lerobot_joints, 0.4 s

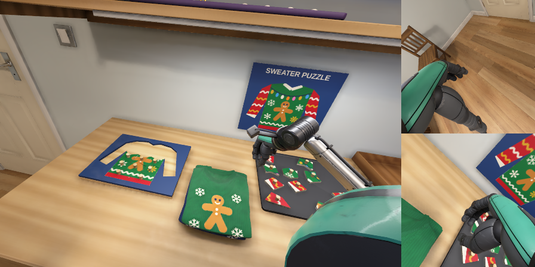R joints -27 48 47 130 41 -84 40, 371 -492 108, 2 0 -100, 80 -59 1, 22, tips 15 28 124, 24 65 125, 7 65 126, -10 40 66, -22 39 60. L joints -16 35 65 132 54 -99 8, 299 520 167, 1 -1 -100, -91 -41 0, 96, tips 15 12 123, 21 -106 124, 4 -106 125, -13 -107 122, -28 -104 102. Torso joints 226. Base. Head -34 27. Camera 140 -52 496, 67 -50 -55, -55 -83 8
{"right_j1.pos": -26.6, "right_j2.pos": 48.3, "right_j3.pos": 46.5, "right_j4.pos": 130.2, "right_j5.pos": 40.8, "right_j6.pos": -83.8, "right_j7.pos": 40.0, "right_grip.pos": 23, "right_thumb_x.pos": 15.2, "right_thumb_y.pos": 28.5, "right_thumb_z.pos": 124.1, "right_index_x.pos": 23.9, "right_index_y.pos": 65.3, "right_index_z.pos": 125.2, "right_middle_x.pos": 6.6, "right_middle_y.pos": 65.3, "right_middle_z.pos": 125.6, "right_ring_x.pos": -10.3, "right_ring_y.pos": 40.2, "right_ring_z.pos": 66.3, "right_little_x.pos": -21.5, "right_little_y.pos": 39.3, "right_little_z.pos": 59.7, "left_j1.pos": -16.2, "left_j2.pos": 35.5, "left_j3.pos": 64.9, "left_j4.pos": 131.9, "left_j5.pos": 53.6, "left_j6.pos": -99.2, "left_j7.pos": 8.3, "left_grip.pos": 100, "left_thumb_x.pos": 15.1, "left_thumb_y.pos": 12.0, "left_thumb_z.pos": 123.1, "left_index_x.pos": 21.1, "left_index_y.pos": -105.7, "left_index_z.pos": 124.2, "left_middle_x.pos": 4.0, "left_middle_y.pos": -106.2, "left_middle_z.pos": 125.3, "left_ring_x.pos": -12.5, "left_ring_y.pos": -106.9, "left_ring_z.pos": 121.5, "left_little_x.pos": -28.1, "left_little_y.pos": -104.4, "left_little_z.pos": 102.2, "t1.pos": 226.1, "forward.pos": 0.0, "left.pos": 0.0, "turn_left.pos": 0.0, "pan.pos": -34.1, "tilt.pos": 26.9}

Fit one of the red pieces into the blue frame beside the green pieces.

{"right_j1.pos": -32.6, "right_j2.pos": 35.3, "right_j3.pos": 62.6, "right_j4.pos": 124.6, "right_j5.pos": 44.4, "right_j6.pos": -80.5, "right_j7.pos": 23.4, "right_grip.pos": 23, "right_thumb_x.pos": 15.1, "right_thumb_y.pos": 28.5, "right_thumb_z.pos": 124.1, "right_index_x.pos": 23.9, "right_index_y.pos": 65.7, "right_index_z.pos": 125.3, "right_middle_x.pos": 6.6, "right_middle_y.pos": 66.1, "right_middle_z.pos": 124.9, "right_ring_x.pos": -10.4, "right_ring_y.pos": 40.3, "right_ring_z.pos": 66.4, "right_little_x.pos": -21.3, "right_little_y.pos": 39.2, "right_little_z.pos": 59.7, "left_j1.pos": -16.2, "left_j2.pos": 35.5, "left_j3.pos": 64.9, "left_j4.pos": 131.9, "left_j5.pos": 53.6, "left_j6.pos": -99.2, "left_j7.pos": 8.3, "left_grip.pos": 100, "left_thumb_x.pos": 15.1, "left_thumb_y.pos": 12.0, "left_thumb_z.pos": 123.1, "left_index_x.pos": 21.1, "left_index_y.pos": -105.7, "left_index_z.pos": 124.2, "left_middle_x.pos": 4.0, "left_middle_y.pos": -106.2, "left_middle_z.pos": 125.3, "left_ring_x.pos": -12.5, "left_ring_y.pos": -106.9, "left_ring_z.pos": 121.5, "left_little_x.pos": -28.1, "left_little_y.pos": -104.4, "left_little_z.pos": 102.2, "t1.pos": 226.1, "forward.pos": 0.0, "left.pos": 0.0, "turn_left.pos": 0.0, "pan.pos": -34.1, "tilt.pos": 26.9}
